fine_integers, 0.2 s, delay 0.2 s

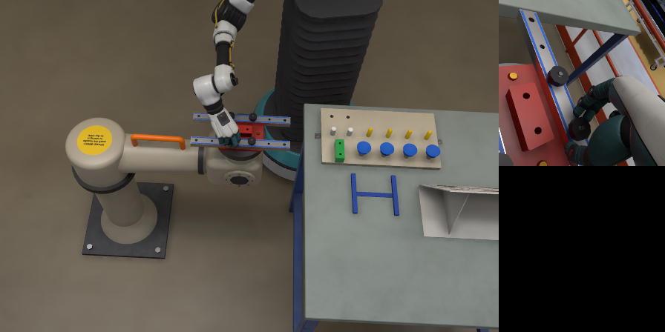R 485 -451 908, 0 -1 -100, 86 51 0, 34, tips 15 23 124, 24 72 126, 6 71 125, -10 40 66, -21 40 59. Base. Camera 1456 -541 2524, -47 8 -88, 13 99 2
48461,-45128,90833,15487,27237,-138,3383,1503,2260,12414,2366,7154,12580,648,7133,12485,-987,4020,6595,-2137,3991,5863,0,0,0

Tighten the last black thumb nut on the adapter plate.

48675,-45260,90967,6502,30701,-118,2575,1503,2659,12414,2366,6554,12480,648,6733,12485,-990,4002,6526,-2140,3892,5960,-4,3,3
